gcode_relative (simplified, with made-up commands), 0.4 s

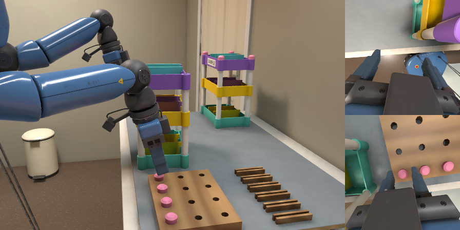R 459 -68 73, 25 -3 -97, -15 -99 -1, 40. L 446 297 197, 27 -11 -96, -39 -92 0, 94. Base. Camera 272 -682 394, 32 90 -29, 94 -33 0

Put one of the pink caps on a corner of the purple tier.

T1 G91 G1 X0.9 Y0.8 Z-21.6 A-0.4 B-0.3 C0.0 S39.8
